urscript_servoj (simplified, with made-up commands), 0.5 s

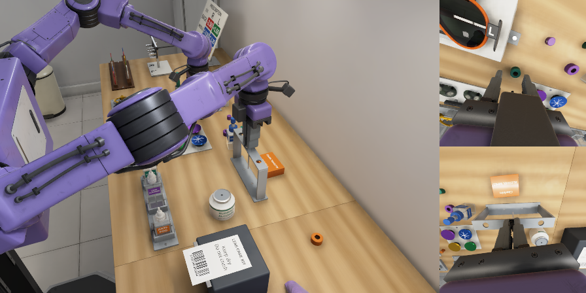R joints 113 6 60 58 95 97 8, 605 -43 125, 1 0 -100, 10 -100 0, 10. L joints 121 40 40 83 -38 -79 55, 575 302 46, 0 0 -100, 11 -99 0, 45. Torso joints 653. Base. Camera 308 -641 626, 27 74 -61, 94 -35 -1
right: servoj([1.9761, 0.1054, 1.0396, 1.0131, 1.6544, 1.6911, 0.1360])
right: rq_move(229)
left: servoj([2.1153, 0.6987, 0.6984, 1.4428, -0.6628, -1.3868, 0.9537])
left: rq_move(134)
set_torso([0.653])
set_base([0.000, 0.000, 0.0000])

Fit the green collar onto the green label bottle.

right: servoj([2.0658, 0.0725, 1.0418, 0.9280, 1.6639, 1.8396, 0.0228])
right: rq_move(234)
set_base([0.000, 0.000, 0.0003])
